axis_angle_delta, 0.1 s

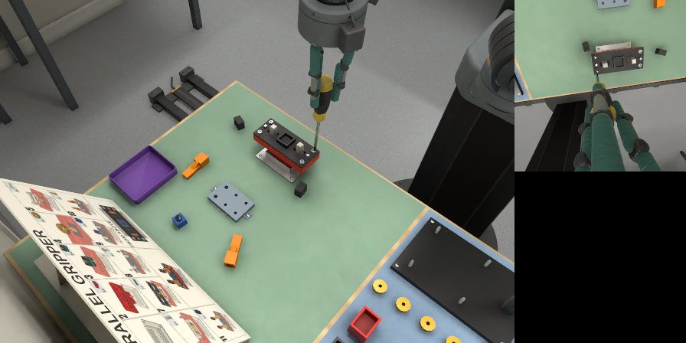R 359 -242 239, 1 1 -100, 58 -82 0, 31. Base. Camera 840 80 809, -40 -41 -82, -69 73 -3

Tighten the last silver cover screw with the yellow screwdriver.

position: 0.0 -0.1 -0.6; rotation: 0.01 0.02 -1.00 28.5; gripper: 2.2
base: 0.0 0.0 0.0
